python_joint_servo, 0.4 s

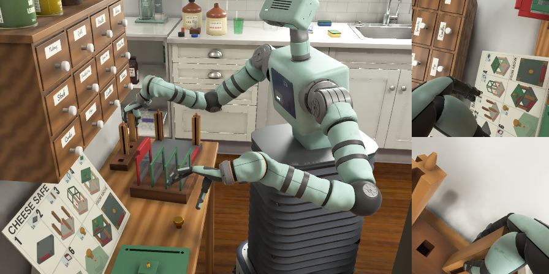R joints 46 29 -3 88 43 -110 74, 629 -324 843, 1 0 -100, 88 -48 1, 19, tips 13 23 104, 17 55 105, 4 55 105. L joints 9 61 4 122 48 -40 6, 544 351 939, 69 16 -71, -64 58 -50, 81, tips 13 10 103, 18 -89 104, 3 -90 105. Torso joints 192. Base. Camera 712 1263 1583, -22 -86 -45, -97 24 0
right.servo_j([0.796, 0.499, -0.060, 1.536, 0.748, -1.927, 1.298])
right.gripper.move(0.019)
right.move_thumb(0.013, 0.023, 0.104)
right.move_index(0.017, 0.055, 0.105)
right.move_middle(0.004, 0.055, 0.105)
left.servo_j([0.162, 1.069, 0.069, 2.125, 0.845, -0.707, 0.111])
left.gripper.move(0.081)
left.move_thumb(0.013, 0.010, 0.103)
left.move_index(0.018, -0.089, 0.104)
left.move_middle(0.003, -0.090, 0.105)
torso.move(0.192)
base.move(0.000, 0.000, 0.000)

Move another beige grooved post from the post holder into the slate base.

right.servo_j([0.837, 0.500, -0.017, 1.619, 0.866, -2.083, 1.297])
right.gripper.move(0.001)
right.move_thumb(0.018, 0.060, 0.084)
right.move_index(0.016, 0.028, 0.092)
right.move_middle(0.004, 0.042, 0.099)
left.servo_j([0.161, 1.068, 0.068, 2.124, 0.844, -0.706, 0.110])
left.move_middle(0.003, -0.089, 0.105)
